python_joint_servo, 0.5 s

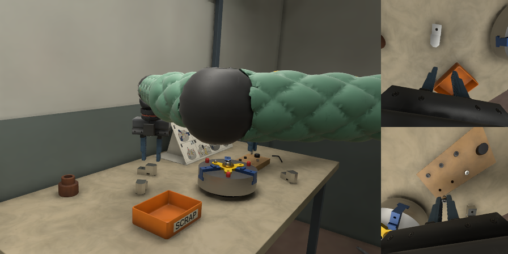R joints 87 42 -93 110 -95 85 -90, 730 -130 106, 0 0 -100, -38 -93 0, 12. L joints 91 52 -93 92 90 -87 -20, 850 350 151, 0 0 -100, -87 -50 0, 35. Torso joints 688. Base. Camera 209 1048 451, 57 -80 -21, -81 -59 5
right.servo_j([1.511, 0.736, -1.623, 1.916, -1.656, 1.491, -1.572])
right.gripper.move(0.012)
left.servo_j([1.588, 0.904, -1.632, 1.608, 1.576, -1.516, -0.345])
left.gripper.move(0.035)
torso.move(0.688)
base.move(0.000, 0.000, 0.000)

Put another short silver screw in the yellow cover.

right.servo_j([1.556, 0.556, -1.612, 1.910, -1.610, 1.524, -2.272])
right.gripper.move(0.000)
left.servo_j([1.589, 0.904, -1.631, 1.609, 1.576, -1.517, -0.343])
